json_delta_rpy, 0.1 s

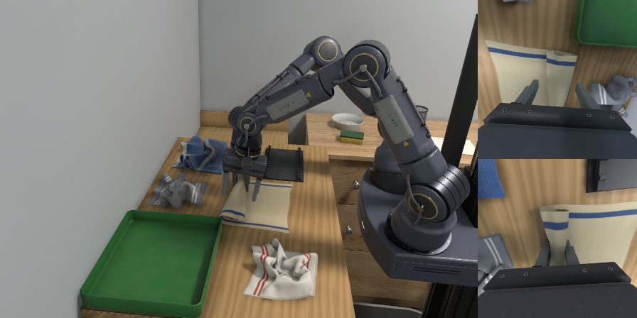R 542 -49 16, 0 0 -100, -100 1 0, 25. L 533 74 69, 14 0 -99, 99 -1 14, 75. Base. Camera 418 1105 706, 10 -88 -46, -99 -13 2

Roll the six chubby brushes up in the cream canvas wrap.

{"right": {"grip": 0.20}, "left": {"position": {"x": 1.8, "y": -0.1, "z": -3.7}, "rotation": {"roll": 0.2, "pitch": 2.4, "yaw": 0.1}}}
